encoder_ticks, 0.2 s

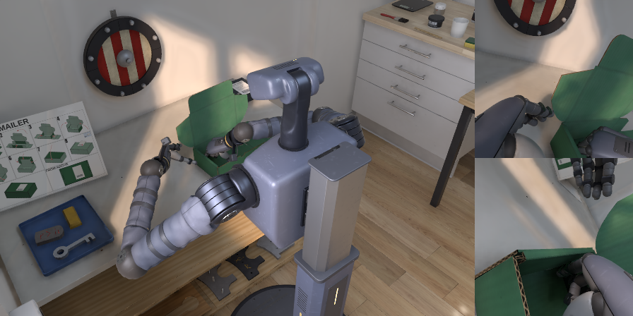R joints 58 35 -78 109 31 -62 30, 538 -51 19, 23 -13 -97, 71 70 7, 70, tips 16 -11 123, 15 104 124, 6 44 74, -10 40 66, -21 39 60. L joints 26 45 -33 115 64 -42 60, 526 84 135, -1 -86 -51, -100 1 0, 96, tips 15 12 123, 21 -104 125, 4 -106 125, -12 -107 122, -28 -104 102. Torso joints 629. Base. Camera -621 634 1143, 64 -43 -64, -58 -81 -3
2706,2442,1164,3285,2398,1347,2388,70,16,-11,123,15,104,124,6,44,74,-10,40,66,-21,39,60,2348,2561,1676,3356,2778,1573,2733,96,15,12,123,21,-104,125,4,-106,125,-12,-107,122,-28,-104,102,629,0,0,2048

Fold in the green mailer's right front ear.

2728,2464,1176,3312,2427,1339,2387,67,19,-8,123,15,104,124,6,43,75,-10,41,66,-21,40,60,2420,2592,1631,3355,2857,1512,2599,96,15,11,124,21,-104,124,4,-105,125,-12,-105,122,-28,-104,102,629,0,0,2048
